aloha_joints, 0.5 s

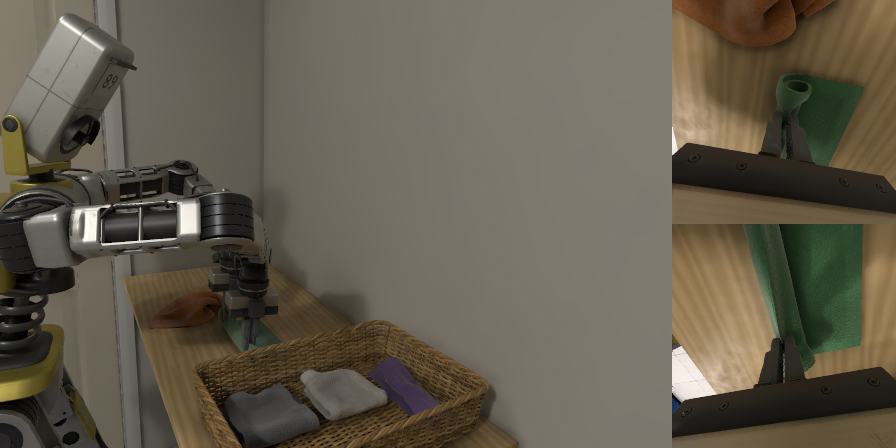R joints 99 25 -120 98 -80 65 -26, 420 -102 49, -8 -1 -100, 100 5 -8, 4. L joints 98 20 -118 96 101 -66 -17, 413 66 49, -9 0 -100, 99 5 -9, 8. Torso joints 446. Base. Camera 181 -1028 532, 43 88 -21, 90 -43 4
[1.711, 0.350, -2.063, 1.669, 1.764, -1.148, -0.298, 0.07, 1.729, 0.443, -2.090, 1.702, -1.396, 1.143, -0.459, 0.04, 0.446, 0.000, 0.000, 0.000]

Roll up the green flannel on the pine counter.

[1.619, 0.270, -1.997, 1.304, 2.036, -1.377, -0.617, 0.05, 1.636, 0.328, -2.019, 1.322, -1.136, 1.403, -0.750, 0.03, 0.446, 0.000, 0.000, 0.000]
